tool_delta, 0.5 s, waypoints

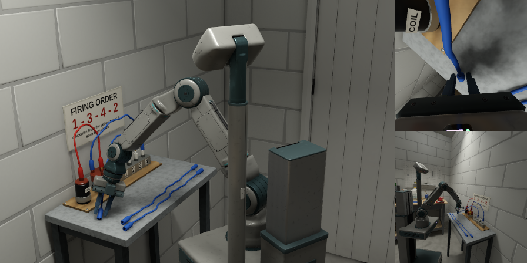R -362 824 1493, -33 91 -24, 89 38 23, 25. Base. Camera 850, -1 33 94, 100 2 0

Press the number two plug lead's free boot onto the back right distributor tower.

R500500500500500500475
